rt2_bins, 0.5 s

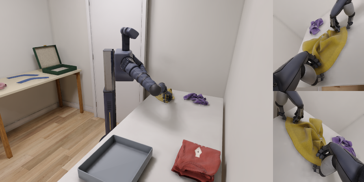R 448 -75 16, 5 5 -100, 70 71 7, 28, tips 15 26 124, 21 69 125, 4 69 125, -13 67 122, -28 69 110. L 370 134 16, 6 -1 -100, -98 17 -6, 26, tips 15 -26 124, 21 -67 126, 4 -68 125, -13 -67 122, -28 -69 109. Base. Camera 60 -1670 742, 5 93 -36, 100 -5 2

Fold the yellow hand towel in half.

0 128 128 128 130 127 128 255 130 148 120 127 116 124 128 121 126 128 127 128 128 127 128 128 129 128 128 123 128 255 130 109 122 127 139 125 128 134 126 128 130 128 128 130 128 128 128 128
